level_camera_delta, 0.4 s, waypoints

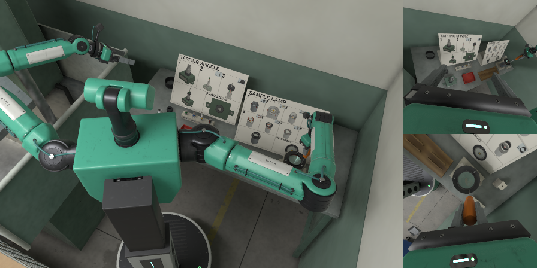R 469 1198 779, 1 100 -1, 89 0 46, 25. L -334 937 1098, 76 58 31, 53 -27 -80, 110. Base. Camera 2283, -1 81 59, 100 1 0

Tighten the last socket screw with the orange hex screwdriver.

R499500500499398501475 L500500500500500500500 B500500500
